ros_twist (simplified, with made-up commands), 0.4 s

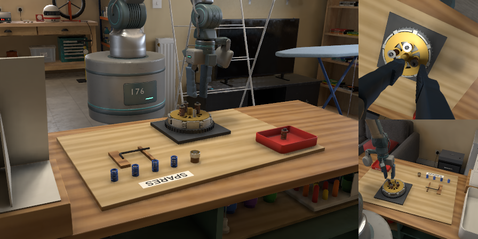R 492 77 135, 2 -5 -100, -10 99 -5, 30. Base. Camera 1462 -563 431, -82 47 -32, 49 87 1

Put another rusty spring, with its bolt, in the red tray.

twist: {linear: {x: -0.077, y: -0.069, z: -0.009}, angular: {x: -0.01, y: -0.01, z: -0.52}}
gripper: {position: 0.030}
cmd_vel: {linear: {x: 0.000, y: 0.000}, angular: {z: 0.000}}
